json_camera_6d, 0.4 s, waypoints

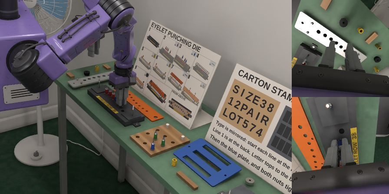R -95 16 1700, -8 87 49, -81 23 -54, 11. L -229 -195 1912, -8 87 49, 48 -40 78, 26. Base. Camera 902, 8 -87 -49
{"right": {"position": [-0.095, 0.016, 1.700], "rotation": [0.582, 0.435, -0.687, -0.810, 0.230, -0.540], "gripper": 0.011}, "left": {"position": [-0.229, -0.195, 1.912], "rotation": [-0.876, -0.294, 0.383, 0.476, -0.397, 0.785], "gripper": 0.026}, "base": [0.000, 0.000, 0.000]}

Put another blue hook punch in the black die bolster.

{"right": {"position": [-0.097, 0.025, 1.704], "rotation": [0.582, 0.435, -0.687, -0.810, 0.232, -0.539], "gripper": 0.007}, "left": {"position": [-0.229, -0.195, 1.912], "rotation": [-0.876, -0.293, 0.383, 0.476, -0.397, 0.785], "gripper": 0.026}, "base": [0.000, 0.000, -0.001]}
